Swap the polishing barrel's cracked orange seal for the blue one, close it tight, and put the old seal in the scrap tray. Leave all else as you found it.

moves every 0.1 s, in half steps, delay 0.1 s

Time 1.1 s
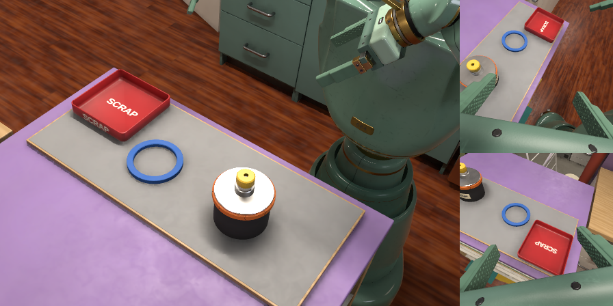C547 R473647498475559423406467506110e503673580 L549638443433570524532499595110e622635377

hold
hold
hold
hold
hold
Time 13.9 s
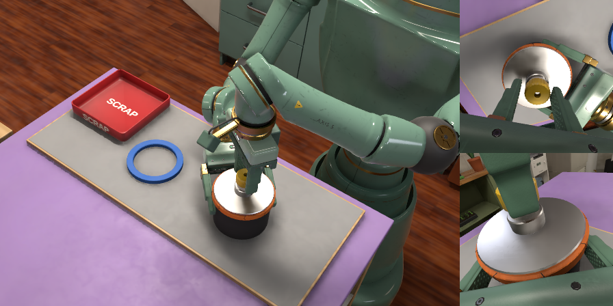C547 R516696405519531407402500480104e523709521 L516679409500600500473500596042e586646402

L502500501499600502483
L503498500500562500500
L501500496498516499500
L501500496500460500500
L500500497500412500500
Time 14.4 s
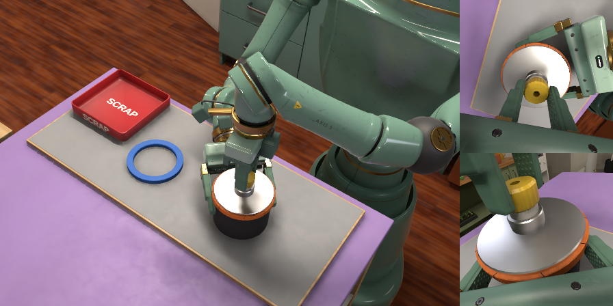C547 R516696405519531407402501480104e524709521 L516679409500600500541500591032e585647403

L500500497500392500490
L500500497500390500500
L500500497500390500500
L500498497501390498500
L500498497501390498500
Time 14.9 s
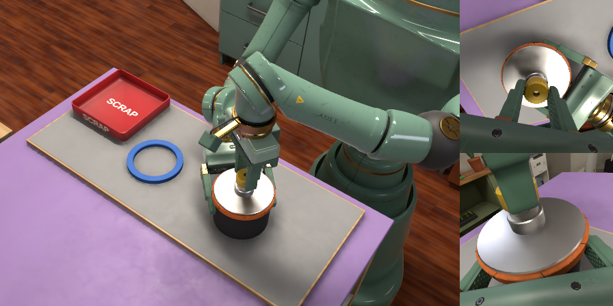C547 R516696405519531407402500480104e523709521 L516679409500600500450500587032e587641400

L501498498500388500500
L501498498500388500500
L500498497501390498500
L500498497501390498500
L500498500501388498500
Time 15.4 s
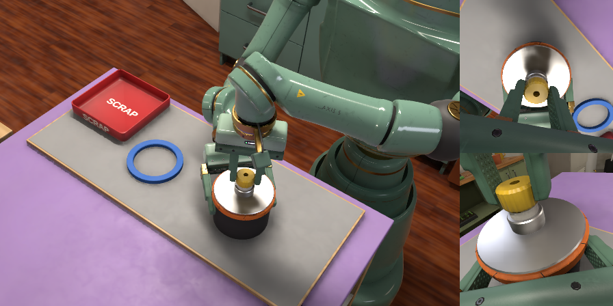C547 R516696405519531407402501480104e523709521 L516679409500600500400500501032e588634399

L500498500501388498500
L500498500501390498500
L500498500501390498500
L500498500501390498500
L500498500501390498500
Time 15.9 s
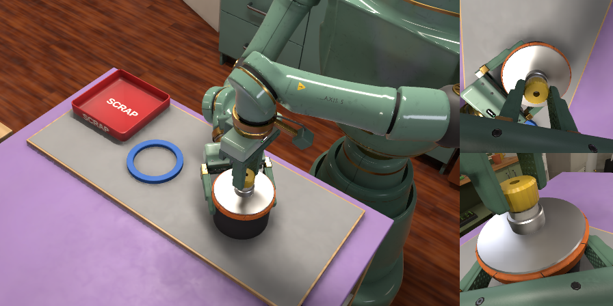C547 R516696405519531407402501480104e523709521 L516679409499600499449499414032e589626399

L500498500503390500500e497464510
L499496502503390500500
L499496502503388500500
L499496502503390500500
L499496502503390500500
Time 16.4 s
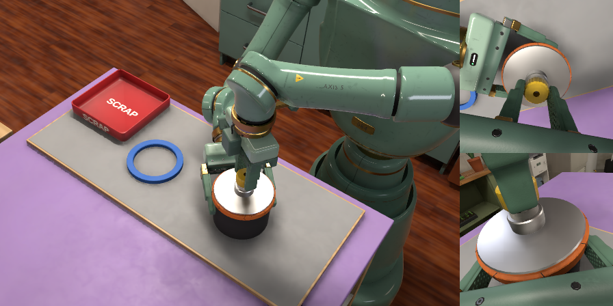C547 R516696405519531407402500480104e523709521 L516679409500600499549499413032e589618402

L499496502502390501500e499488504
L499496502502390501500e500502497
L499496502502392501500e502502497
L499496502502392501500
L499496502502392501500
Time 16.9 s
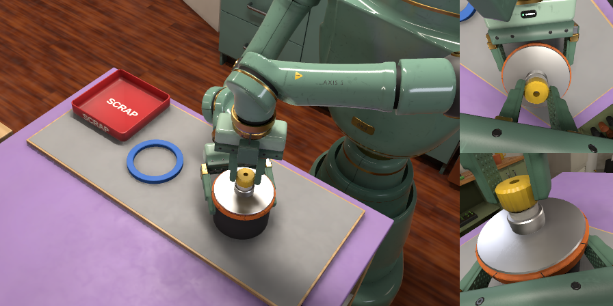C547 R516696405519531407402500480103e523709521 L516679409500600500600500498032e588616403

L499496502500398500500
L499496502500438500500
L499496502502480501500
L499496502502496501500
hold
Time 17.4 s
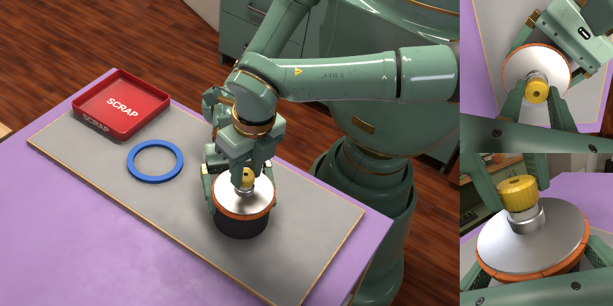C547 R516696405519531407402500480103e523708521 L516679409500600500578500562032e588611405

L500498500500500500500
hold
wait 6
L500498500500500500514
L499498502500502500510
L499498502500512500500
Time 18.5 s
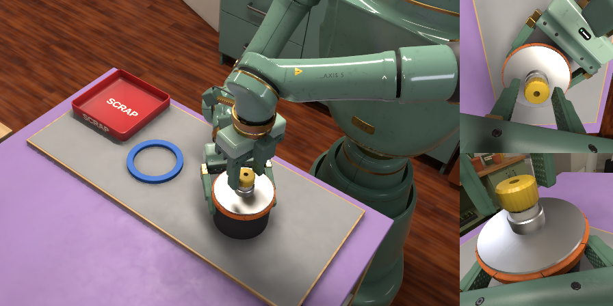C547 R516696405519531407402500480103e523708521 L516679409500600499578500563043e588611405

L500498503500548500500
L502498501500586500500
L501500498500604500500
L501500498499606502500
L501500498500604503500
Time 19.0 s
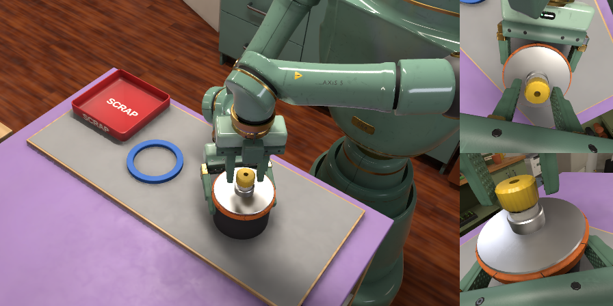C547 R516696405519531407402500480103e523708521 L516679409500600500600500500042e588616403

L502498501500604500500
L502500501500606500500
L502500501499606502500e500520493
L501500498499604502500
L501498498499604502500
